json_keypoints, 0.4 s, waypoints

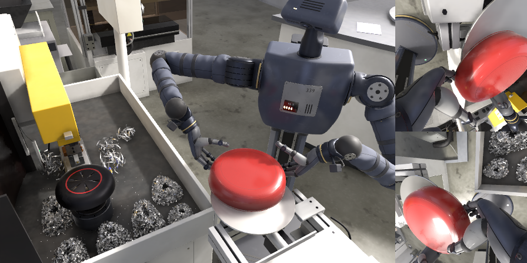R 338 -221 361, 3 98 -19, 26 -19 -95, 86, tips 15 -3 124, 21 97 126, 4 97 125, -12 98 122, -27 94 107. L 300 -45 367, -12 -99 2, -10 3 99, 96, tips 15 12 123, 21 -107 124, 4 -106 125, -13 -107 121, -28 -104 102. Camera 1116 -71 1061, -77 -23 -60, -29 96 1
{"right": {"points": [334.8, -339.4, 383.5, 324.2, -211.7, 411.3, 351.7, -231.3, 311.2], "thumb": [15.3, -3.4, 124.4], "index": [20.9, 97.3, 125.5], "middle": [4.1, 97.3, 125.3], "ring": [-12.4, 97.8, 121.7], "little": [-27.1, 94.3, 107.2]}, "left": {"points": [313.6, 74.3, 365.1, 293.9, -43.1, 424.9, 305.2, -46.5, 309.5], "thumb": [15.0, 12.1, 123.1], "index": [20.9, -106.9, 123.8], "middle": [4.0, -106.2, 125.3], "ring": [-12.9, -107.0, 121.4], "little": [-28.1, -104.4, 102.2]}}

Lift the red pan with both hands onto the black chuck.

{"right": {"points": [365.0, -344.8, 380.8, 353.3, -217.0, 408.1, 381.5, -237.0, 308.0], "thumb": [15.2, -3.6, 124.3], "index": [20.9, 96.7, 126.0], "middle": [4.0, 98.7, 125.3], "ring": [-12.5, 97.4, 121.7], "little": [-28.1, 98.1, 105.6]}, "left": {"points": [313.5, 74.2, 370.9, 293.9, -43.2, 430.8, 305.2, -46.7, 315.5], "thumb": [15.0, 12.0, 123.1], "index": [21.1, -105.6, 124.2], "little": [-28.2, -104.4, 102.2]}}
